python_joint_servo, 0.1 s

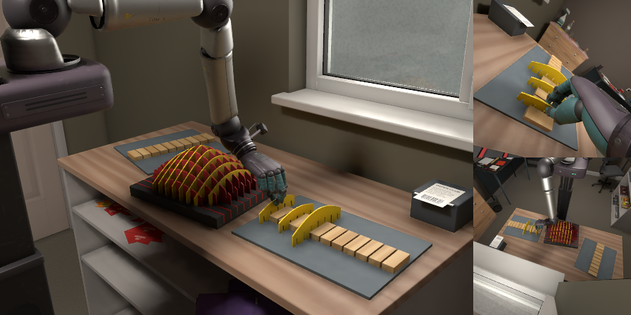R joints 10 93 20 72 84 -69 -21, 540 -123 55, 1 -24 -97, 5 -97 24, 0, tips 15 40 124, 24 54 125, 6 54 125, -10 40 61, -21 40 55. Torso joints 931. Base. Camera -290 -931 632, 61 70 -37, 74 -67 -4
arm.servo_j([0.178, 1.628, 0.356, 1.253, 1.458, -1.197, -0.359])
arm.gripper.move(0.000)
arm.move_thumb(0.015, 0.040, 0.124)
arm.move_index(0.024, 0.054, 0.125)
arm.move_middle(0.006, 0.054, 0.125)
arm.move_ring(-0.010, 0.040, 0.061)
arm.move_little(-0.021, 0.040, 0.055)
torso.move(0.931)
base.move(0.000, 0.000, 0.000)

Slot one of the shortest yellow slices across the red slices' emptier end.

arm.servo_j([0.186, 1.519, 0.378, 1.364, 1.481, -1.228, -0.354])
arm.move_thumb(0.017, 0.054, 0.119)
arm.move_index(0.022, 0.046, 0.122)
arm.move_middle(0.005, 0.046, 0.122)
arm.move_ring(-0.010, 0.040, 0.059)
arm.move_little(-0.021, 0.040, 0.053)
